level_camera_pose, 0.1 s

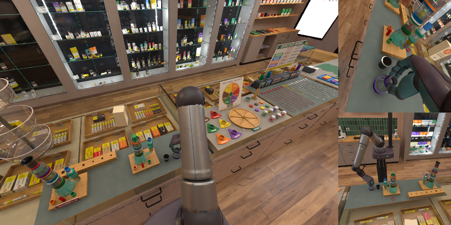R 51 784 508, 0 100 0, -100 0 -2, 20, tips 15 27 124, 24 62 125, 6 62 125, -10 40 64, -21 40 58. Base. Camera 866, 0 67 75, 100 0 0
R513696377500600500400500498020t500500500i500500500m500500500r500500500l500500500 B500500500

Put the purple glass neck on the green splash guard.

R512691377500600500400500498005t501509498i499496499m500495498r500500497l500500499
